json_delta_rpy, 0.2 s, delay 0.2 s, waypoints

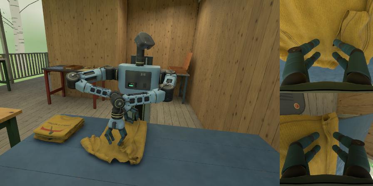R 246 7 39, 0 67 -75, 0 75 67, 30, tips 19 -23 131, 19 23 131, -19 23 131, -19 -23 131. L 534 -54 43, 10 0 -100, 9 100 1, 30, tips 18 23 131, 19 -23 131, -19 -23 131, -19 23 131. Base. Camera 1215 129 533, -95 -10 -29, -12 99 6

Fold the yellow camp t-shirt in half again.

{"right": {"position": {"x": 27.7, "y": -8.2, "z": 16.4}, "rotation": {"roll": -10.9, "pitch": 4.0, "yaw": -0.1}, "grip": 0.36, "thumb": {"thumb_x": 0.0, "thumb_y": -4.9, "thumb_z": 0.0}, "index": {"index_x": 0.0, "index_y": 4.9, "index_z": 0.0}, "middle": {"middle_x": 0.0, "middle_y": 4.9, "middle_z": 0.0}, "ring": {"ring_x": 0.0, "ring_y": -4.9, "ring_z": 0.0}}, "left": {"position": {"x": -2.0, "y": 18.7, "z": 26.8}, "rotation": {"roll": 0.4, "pitch": -0.4, "yaw": -0.5}, "grip": 0.32, "thumb": {"thumb_x": 0.0, "thumb_y": 2.9, "thumb_z": 0.0}, "index": {"index_x": 0.0, "index_y": -3.0, "index_z": 0.0}, "middle": {"middle_x": 0.0, "middle_y": -3.0, "middle_z": 0.0}, "ring": {"ring_x": 0.0, "ring_y": 3.0, "ring_z": 0.0}}, "base": {"forward": 0.7, "left": 0.2, "turn_left": 0.0}}
